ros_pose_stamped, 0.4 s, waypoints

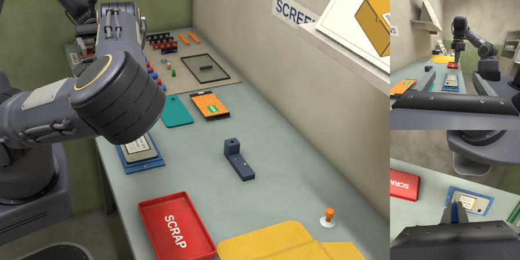R 293 -197 124, 0 0 -100, -15 99 0, 12. L 371 100 163, -21 -98 0, -98 21 0, 94. Base. Camera -14 -908 640, 46 68 -58, 83 -55 1
right_pose: {position: {x: 0.2935, y: -0.1966, z: 0.1241}, orientation: {x: 0.074, y: -0.997, z: 0.001, w: 0.001}}
right_gripper: {position: 0.0121}
left_pose: {position: {x: 0.3712, y: 0.0997, z: 0.1634}, orientation: {x: 0.444, y: -0.549, z: 0.447, w: 0.549}}
left_gripper: {position: 0.0936}
base: {forward: 0.0000, left: 0.0000, turn_left: 0.000}

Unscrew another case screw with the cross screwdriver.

right_pose: {position: {x: 0.2932, y: -0.1965, z: 0.1181}, orientation: {x: -0.346, y: -0.938, z: 0.000, w: 0.000}}
right_gripper: {position: 0.0003}
left_pose: {position: {x: 0.3713, y: 0.0996, z: 0.1633}, orientation: {x: 0.444, y: -0.549, z: 0.447, w: 0.549}}
base: {forward: -0.0001, left: -0.0001, turn_left: 0.000}
